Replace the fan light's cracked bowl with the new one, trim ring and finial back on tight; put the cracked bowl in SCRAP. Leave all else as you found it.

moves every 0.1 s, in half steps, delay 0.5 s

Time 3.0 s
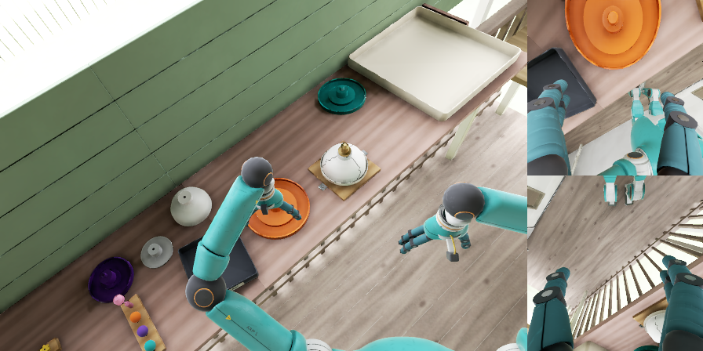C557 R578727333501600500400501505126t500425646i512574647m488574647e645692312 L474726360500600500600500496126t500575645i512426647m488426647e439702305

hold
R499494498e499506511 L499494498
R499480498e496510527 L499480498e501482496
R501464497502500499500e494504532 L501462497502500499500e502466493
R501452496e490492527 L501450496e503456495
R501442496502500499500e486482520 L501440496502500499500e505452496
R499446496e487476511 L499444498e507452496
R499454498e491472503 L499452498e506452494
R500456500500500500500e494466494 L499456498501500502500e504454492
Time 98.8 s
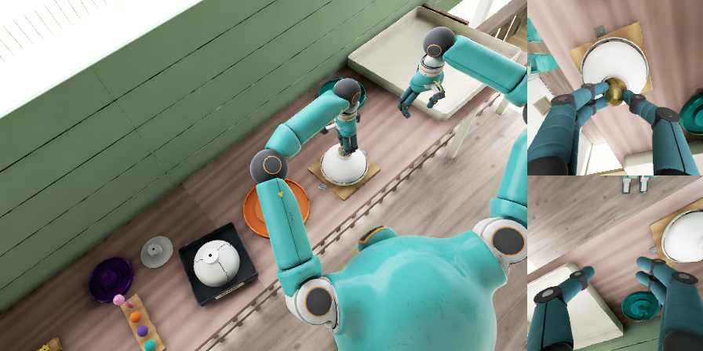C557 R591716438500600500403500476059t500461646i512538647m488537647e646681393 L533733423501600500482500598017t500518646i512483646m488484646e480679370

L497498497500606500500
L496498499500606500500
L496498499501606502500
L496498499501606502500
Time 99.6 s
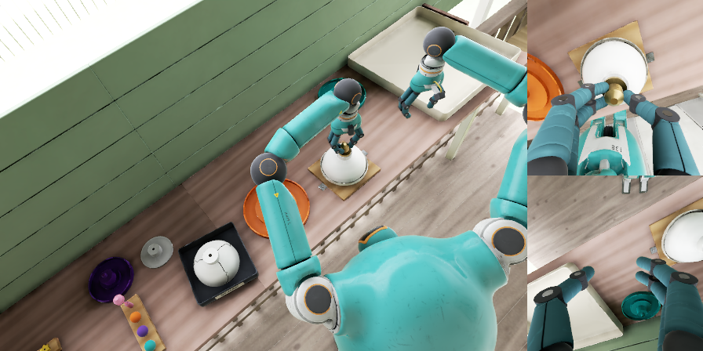C557 R591716437500600500403500476059t500461646i512538647m488537647e646681393 L534733423501600500599499515017t500518646i512483646m488484646e479686373

L496498501500606500500
L497498503502606499500
L499498503502606499500
L499498503502606499500
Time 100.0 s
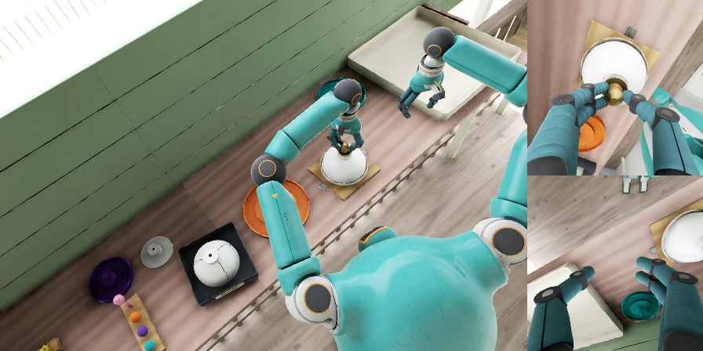C557 R591716437500600500403500476059t500461646i512538647m488537647e646681393 L533733422500600500580500439017t500518646i512483646m488484646e479690374

L499498503500600500500
L501498502500572500500
L501498502500540500500
L501498502502524499500
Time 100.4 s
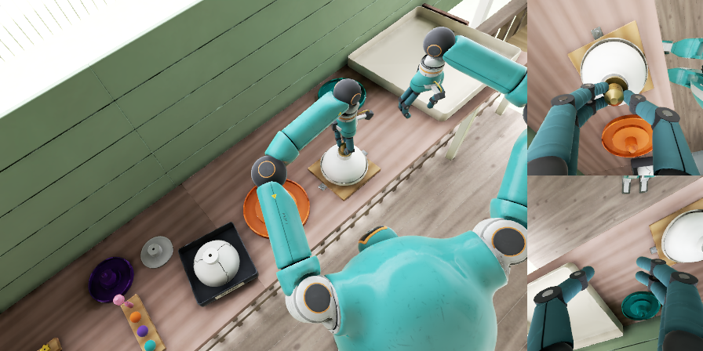C557 R591716437500600500403500476059t500461646i512538647m488537647e646681393 L533733422500600500512500401017t500518646i512483646m488484646e478692375

L501498502502520499500
L501498502500520500500
L501498502500520500500
L501498502500520500500
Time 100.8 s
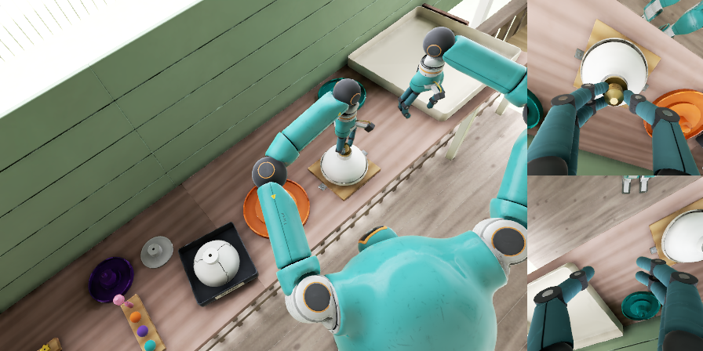C557 R591716437500600500403500476059t500461646i512538647m488537647e646681393 L533733422500600499455500411017t500518646i512483647m488484646e478694376

L501498502500520500500
L504498501501520502500e509520508
L504496499503520501500e517568520
L502496499501512497500e517574520
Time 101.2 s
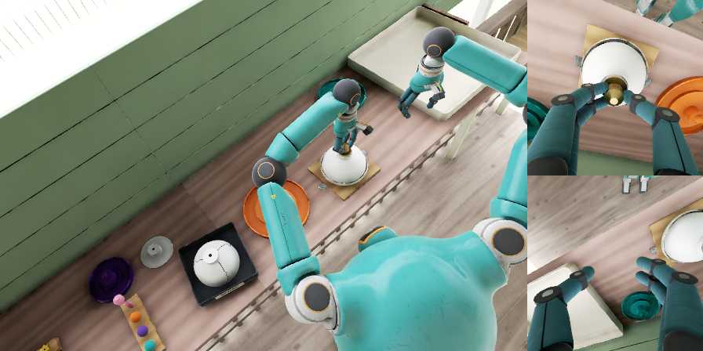C557 R591716437500600500403500476059t500461646i512538647m488537647e646681393 L533733422500600500440500420017t500518646i512483647m488484646e478695376

L500498500
L502498499500500500500
hold
Lt500485494i500511496m500509496
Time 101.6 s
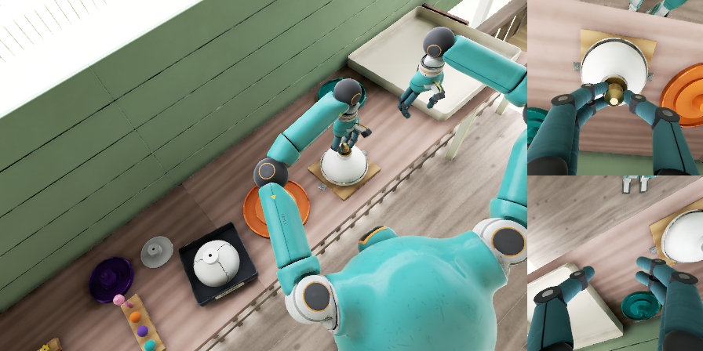C557 R591715437500600500403500476059t500461646i512538647m488537647e646681393 L533733422499600500427499432017t500518646i512483647m488484646e479697377

L502498499500498500500t500493498i500505499m500504499
L501496502500496500500t500501500i500499500m500499500
L501498502500480500500t500502500i500498500m500498500e494476496
L502498499500456500500t500502500i500497500m500497500e486456490
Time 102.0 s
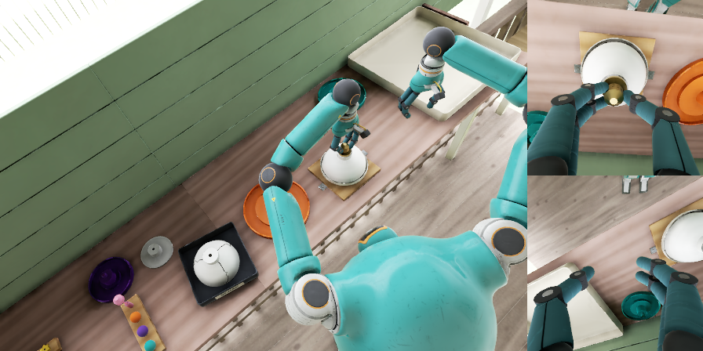C557 R591715437500600500403500476059t500461646i512538647m488537647e646681393 L533734422500600500424500434017t500518646i512483647m488484646e481706379

L502498499500428500500t500503500i500496500m500496500e486440484
L500500500500408500500t500505499i500494500m500494500e489434480
L498500501500396500500e494450483
L498502501500394500500
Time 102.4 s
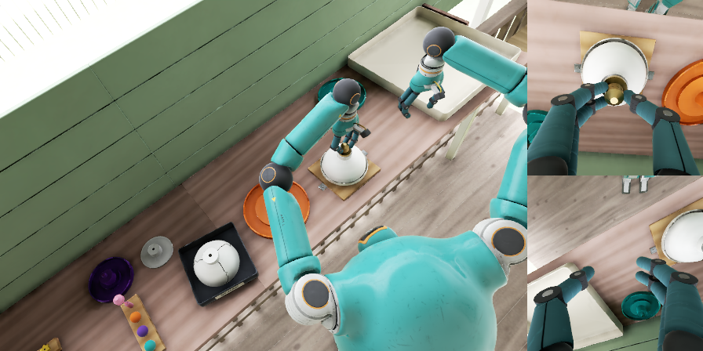C557 R591716437500600500403500476059t500461646i512538647m488537647e646681393 L533733423500600500427500432020t500520646i512482647m488483647e481706379

L500500500500394500500t500501500
L500500500500394500500m500499500
L500498500500394500500
L500498500500394500500
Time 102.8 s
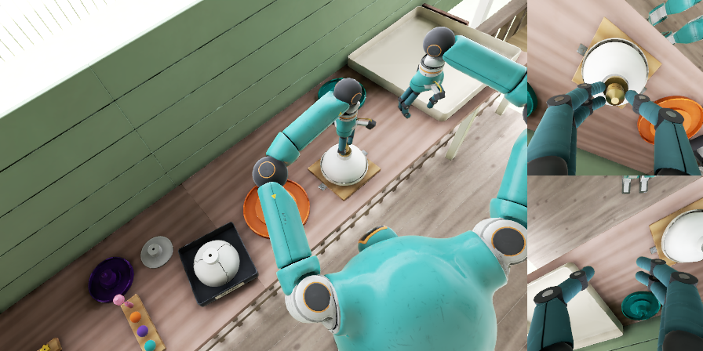C557 R591716437500600500403500476059t500461646i512538647m488537647e646681393 L533733423500600500475500403029t500524646i512477647m488478647e479694376

L500500500500394500500
L500500500500394500500e500482494
L500500500500394500500
L500500500500394500500
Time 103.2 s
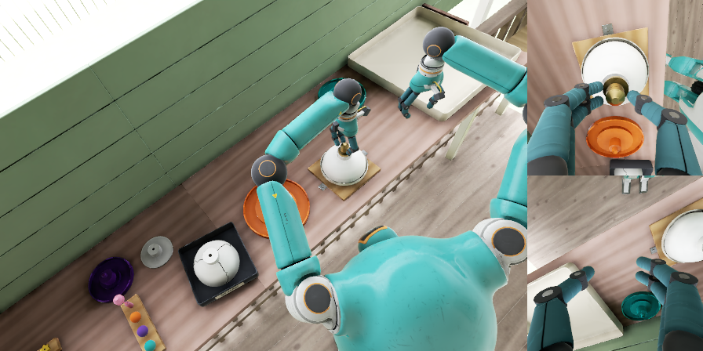C557 R591716437500600500403500476059t500461646i512538647m488537647e646681393 L533733423500600500553500415033t500526645i512475647m488476647e479690375

L499498498500394500500
L499500498500392500500
L500500500500392500500
L500500500500394500500
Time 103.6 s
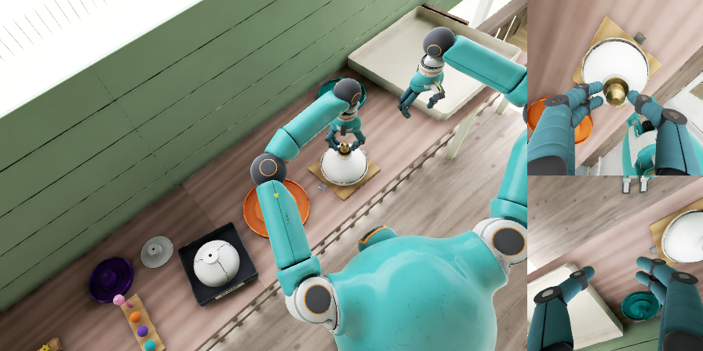C557 R591716437500600500403500476059t500461646i512538647m488537647e646681393 L533733423500600500598500478034t500526645i512475647m488476647e479687374

L501500502500394500500e508478491
L500500500498394501500
L500498500500394500500
L500502500500394500500
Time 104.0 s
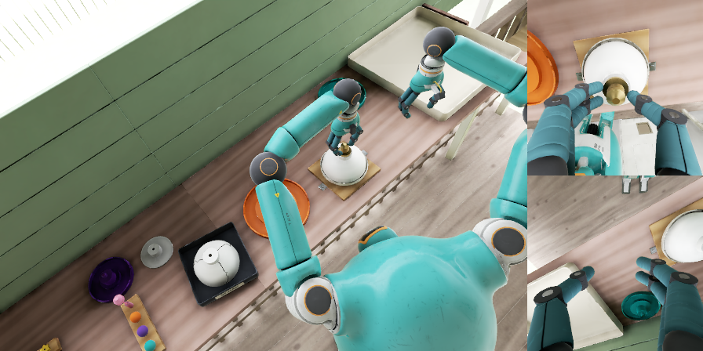C557 R591715437500600500403500476059t500461646i512538647m488537647e646681393 L533733422500600500583500555034t500526645i512475647m488476647e479684372

L500500500500394500500
L500500500498394501500
L500498500500394500500
L500500500501394502500
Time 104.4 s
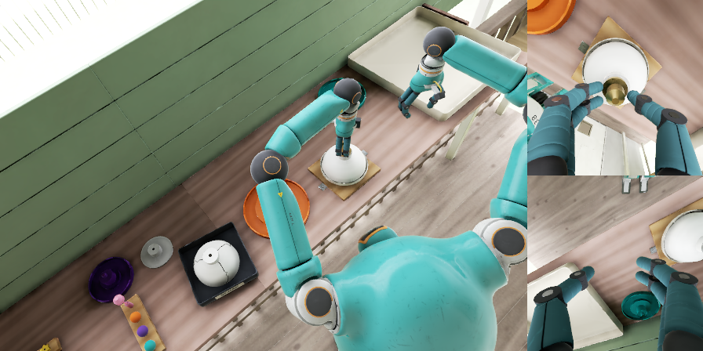C557 R591715437500600500403500476059t500461646i512538647m488537647e646681393 L533733423500600500518500598034t500526645i512475647m488476647e480680371

L500500500501394502500e513476487
L500500500500394500500
L500500500500394500500
L500500500500394500500
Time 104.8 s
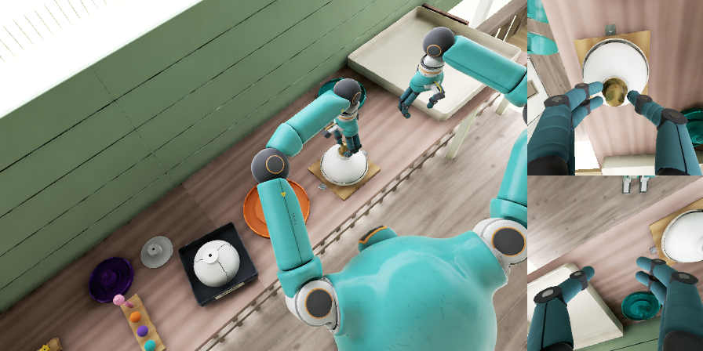C557 R591716437500600500403500476059t500461646i512538647m488537647e646681393 L533733423500600500442501582034t500526645i512475647m488476647e482677369

L500500500500394500500
L500500500500396500500
L500500500500426500500
L500500500500468500500
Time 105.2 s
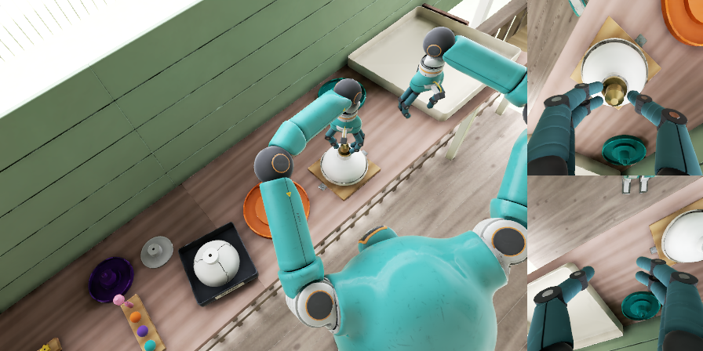C557 R591716437500600500403500476059t500461646i512538647m488537647e646681393 L533733423500600500401500516034t500526645i512475647m488476647e484672367

L500500500
hold
Lt500498500i500502500m500502500
Lt500495500i500506500m500505500
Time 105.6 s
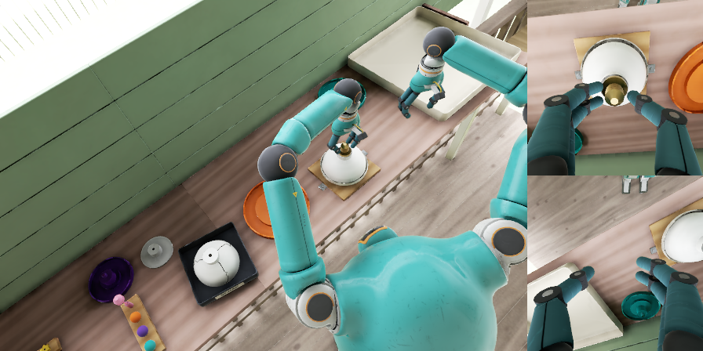C557 R591716437500600500403500476059t500461646i512538647m488537647e646681393 L533733423500600500418500443034t500526645i512475647m488476647e487668365

Lt500495500
Lt500495500i500506500m500505500
Lt500495500i500506500m500505500
L500500500500502500500t500498500i500506500m500505500
Lt500501500i500501500m500505500
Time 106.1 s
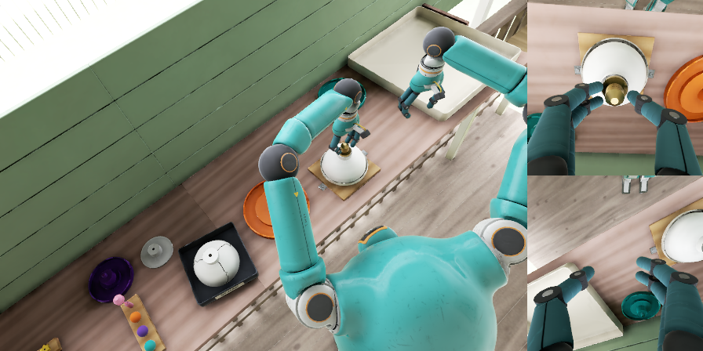C557 R591716437500600500403500476059t500461646i512538647m488537647e646681393 L533733423500600500422500437033t500526645i512475647m488476647e488667364

L500500500500504500500t500497499i500503499m500501500
L500502500500506500500t500490497i500507497m500504498
L499500498500520500500t500486495i500510496m500507497
L499500498500542500500
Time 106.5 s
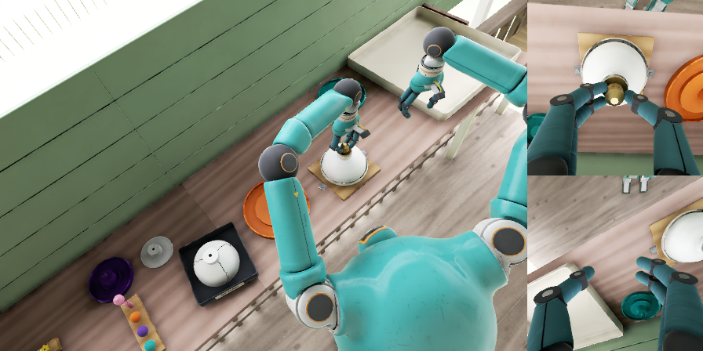C557 R591716437500600500403500476059t500461646i512538647m488537647e646681393 L533733423500600500422500437021t500520646i512482647m488482647e488667364

L500500500500568500500i500510496m500508497
L500500500500592500500
L500500500500602500500i500511496
L500498500500606500500m500508497e491516510
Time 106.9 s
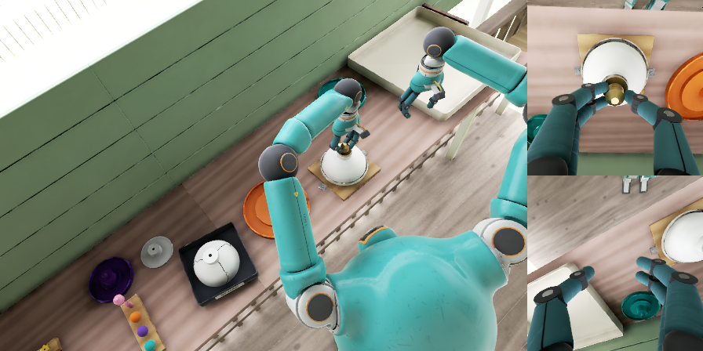C557 R591716437500600500403500476059t500461646i512538647m488537647e646681393 L533733423500600500421500439020t500520646i512483647m488483647e487668364

L500498500499606498500t500487495i500512496m500509497
L499500498500606500500t500486495m500510497
L499500498500606500500t500485494m500510496
L499498498500606500500i500513495
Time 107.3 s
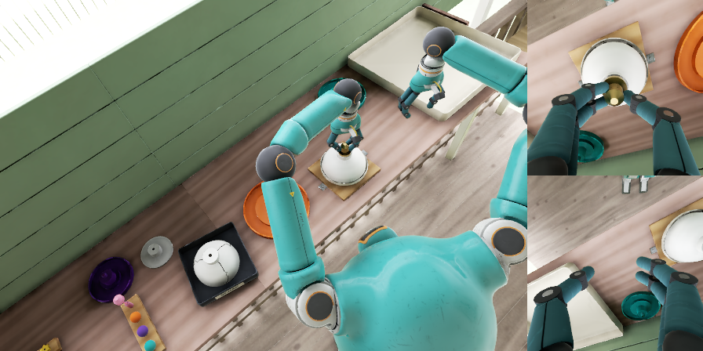C557 R591716437500600500403500476059t500461646i512538647m488537647e646681393 L533733423500600500401500484018t500518645i512483647m488484646e485670366

L499498498500606500500
L499498498500606500500
L499498498500606500500e496512506
L499498498500606500500
